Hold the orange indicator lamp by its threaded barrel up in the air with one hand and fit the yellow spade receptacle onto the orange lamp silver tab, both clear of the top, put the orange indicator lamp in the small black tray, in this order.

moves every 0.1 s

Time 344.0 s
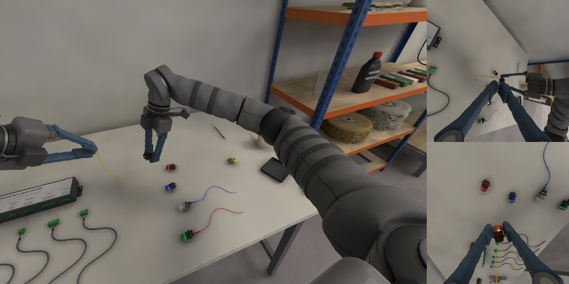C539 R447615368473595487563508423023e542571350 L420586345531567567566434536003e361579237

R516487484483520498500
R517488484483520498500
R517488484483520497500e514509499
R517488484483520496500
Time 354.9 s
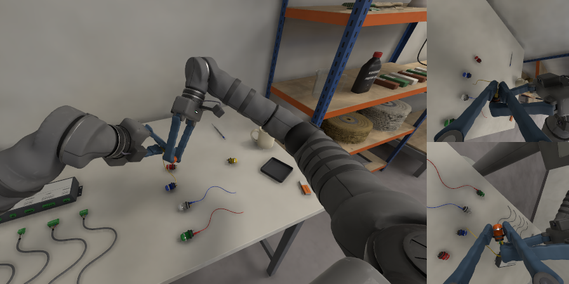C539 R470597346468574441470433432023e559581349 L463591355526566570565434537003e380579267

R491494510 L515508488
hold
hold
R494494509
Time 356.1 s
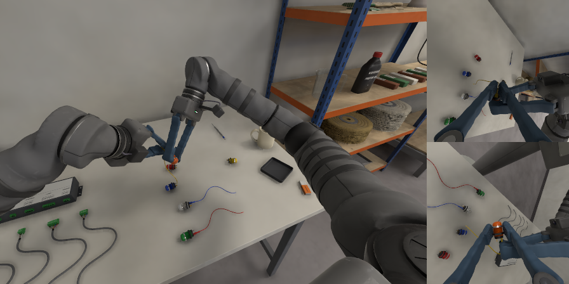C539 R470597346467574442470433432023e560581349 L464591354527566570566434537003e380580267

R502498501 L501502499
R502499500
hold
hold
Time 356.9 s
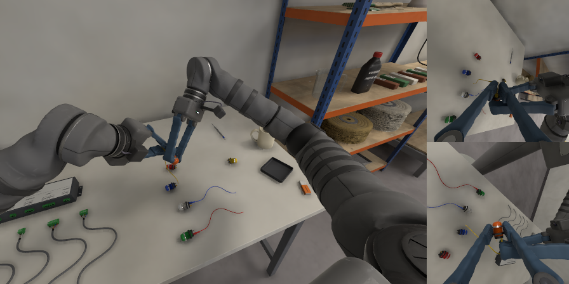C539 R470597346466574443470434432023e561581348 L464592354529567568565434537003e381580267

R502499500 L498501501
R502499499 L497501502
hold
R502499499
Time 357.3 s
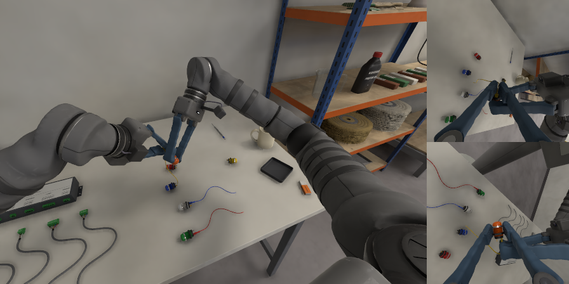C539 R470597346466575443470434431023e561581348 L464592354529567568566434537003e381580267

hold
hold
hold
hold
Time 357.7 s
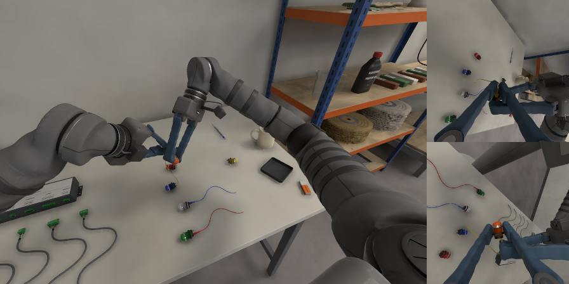C539 R470597346466575443470434431023e561581348 L464592354529567568566434537003e381580267

hold
hold
L497500502500499500510
hold
hold
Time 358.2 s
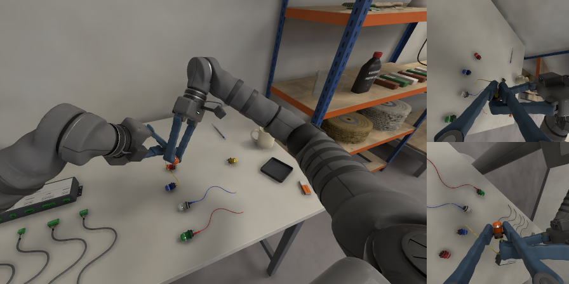C539 R470597346466575443470434431023e561581348 L464592354529567568565434537003e381580267

hold
R501500500
hold
L499498498
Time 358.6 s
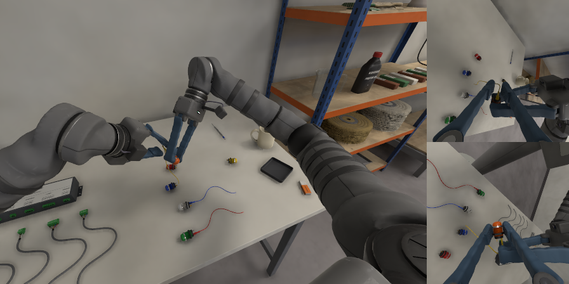C539 R471596346465574443470434431023e562582348 L463592355529567568565434538016e381580267

L494490492
L488481484500500501500
L481474474498499502500
R503500502501500499500 L475473466495499503500
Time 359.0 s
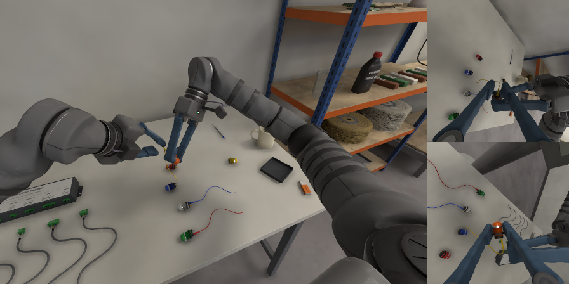C539 R471596346465574443470434431023e562582348 L461587351528568568566435538016e378577265

R519503511504498497500 L468475457491498506500
R537506522508495494500 L462479450487497508500
R553508531511493492500 L459482444485496510500
R560510536512492490500 L460484444484496510500
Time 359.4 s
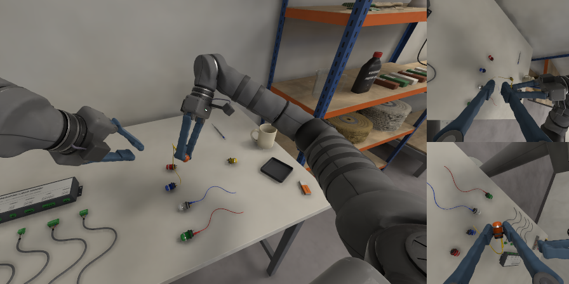C539 R480598351471579447470439426023e567576348 L450580336521576561569444546016e370565258

R562510537512492489500e531467498 L470489458488498508500
R563510538512492489500 L482493476
R563510538512491489500 L492498490496500502500
R563509538512491489500 L497499497
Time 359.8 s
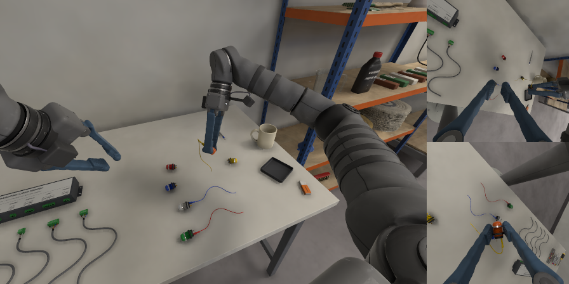C539 R499601363484588456471453417023e577566348 L442577326515583554571453553016e366557253

R563509537512491489500
R563509537512491488500
R564510537512491488500
R563510537512491488500
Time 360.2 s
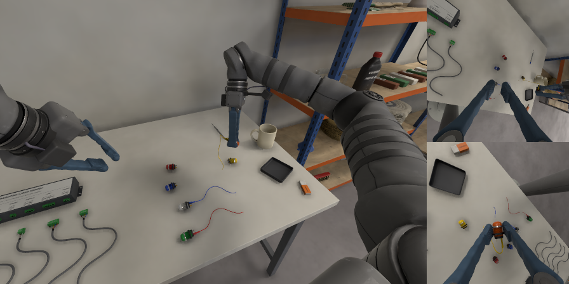C539 R519604374499594466475467409023e584557345 L442577326515583553571454553016e366557253

R563515535512490488500
R562520531512490488500
R559531523511490487500
R555541514511490487500
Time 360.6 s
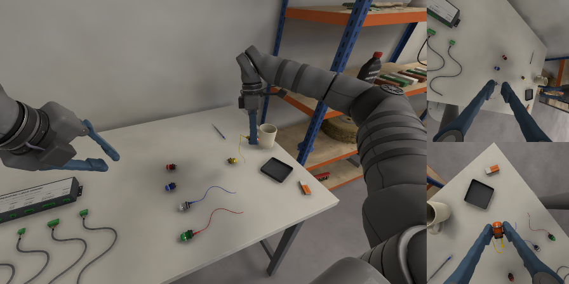C539 R538610385514597479481482403023e591554342 L442577326515584553571454553016e366557253

R551549507511491487500
R548553503511491488500
R546555500510491488500
R543552499509491488500
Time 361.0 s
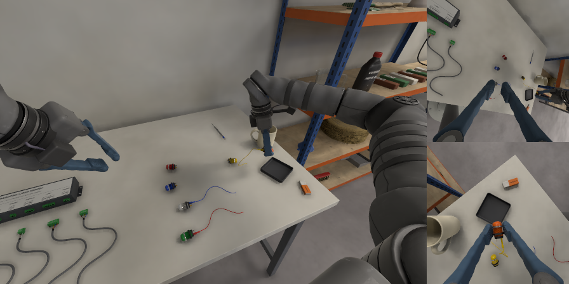C539 R554626386529596492490495401023e599559338 L442577326515583553571454553016e366557253

R531538499507494491500
R518521499504496495500
R507508500
hold
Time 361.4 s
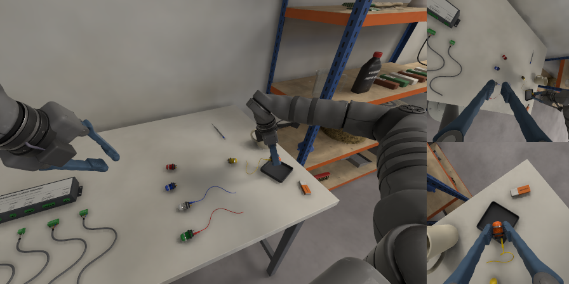C539 R562635386536593500495501400023e603562335 L442577326515584553571454553016e366557253

hold
hold
R508511501500499500500
R516520502499498499500
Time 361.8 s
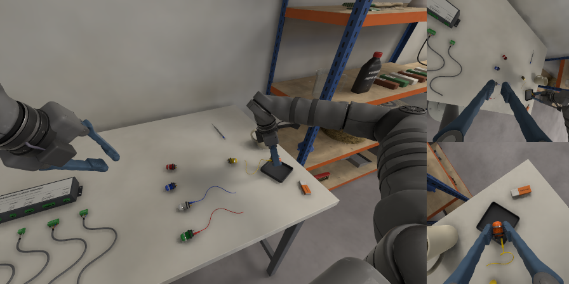C539 R563637386536593500496501400023e603562335 L442577326515584553571454553016e366557253

R517526502
R512524502
R506521501500499500500
R503518500
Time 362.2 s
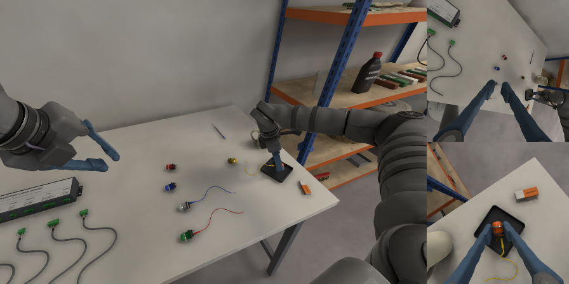C539 R567645387537593499497500400023e604565334 L442577326515584553571454553016e366557253

R501512500
R500507500
hold
hold
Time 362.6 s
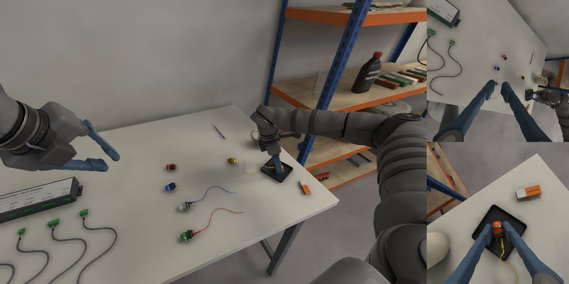C539 R567647387537593500497501400023e604566334 L442577326515584553571454553016e366557253

hold
R500500500500500500517
hold
hold
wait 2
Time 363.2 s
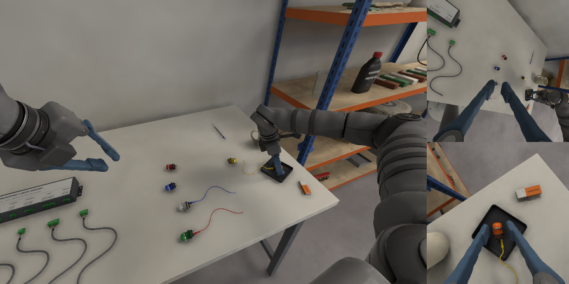C539 R567647387537593500497501400041e604566334 L442577326515584553571454553016e366557253

hold
R499497500
R498486500
R497472500
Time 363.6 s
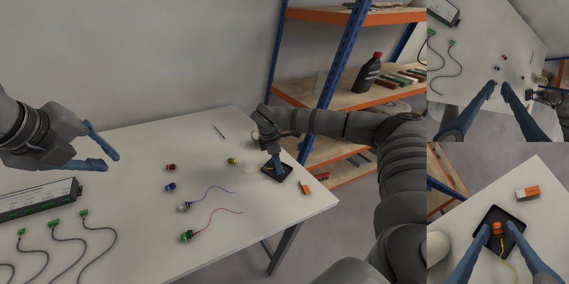C539 R566645387537593500498501400041e604566334 L442577326515584553571454553016e366557253

R501460501502499501500
R508454502504498504500
R521453504509496507500
R534453506512495510500
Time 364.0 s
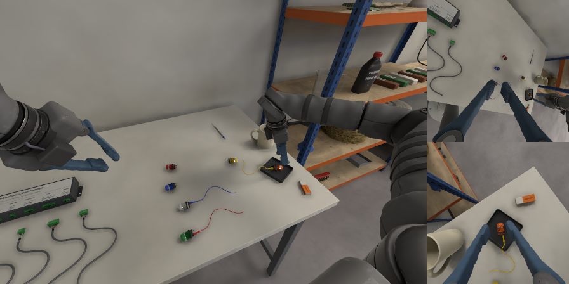C539 R570631388532594506500506400041e609561331 L442577326515584553571454553016e366557253

R543453507515494512500
R547453507516494514500
R548453507517494514500
R546455507517494514500
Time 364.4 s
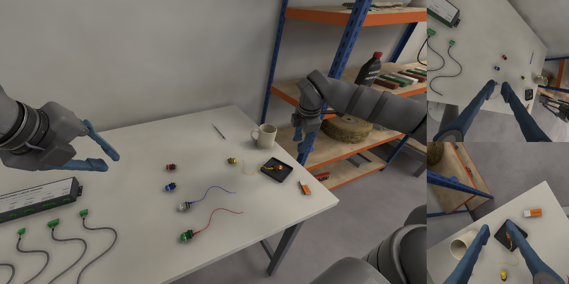C539 R584616390517595524504524403041e625559313 L442577326515583553571454553016e366557253

R534467505513495510500
hold
R507492501503499502500
hold
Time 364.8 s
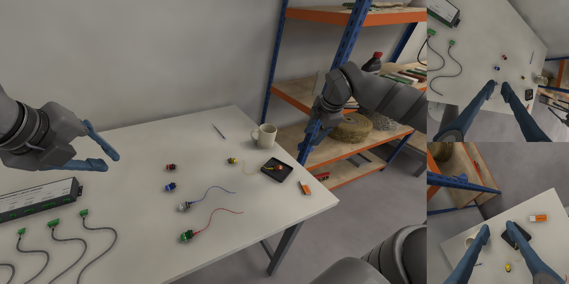C539 R591610391510594533506533406041e632558302 L442577326515584553571454553016e366557253

hold
hold
hold
hold
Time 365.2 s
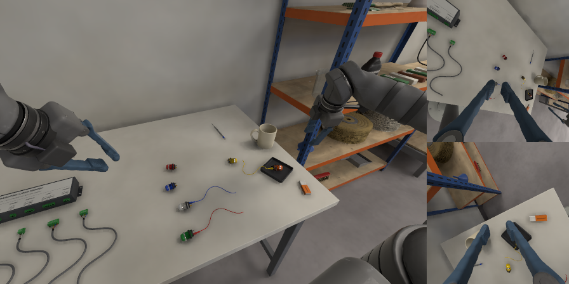C539 R591610391510594533505533406041e632558302 L442577326515584553571454553016e366557253

hold
hold
hold
hold
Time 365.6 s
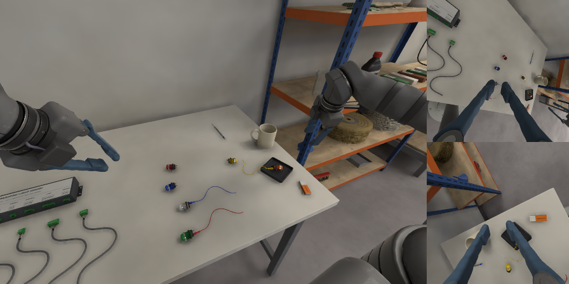C539 R591610391510594533505533406041e632558302 L442577326515584553571454553016e366557253

done
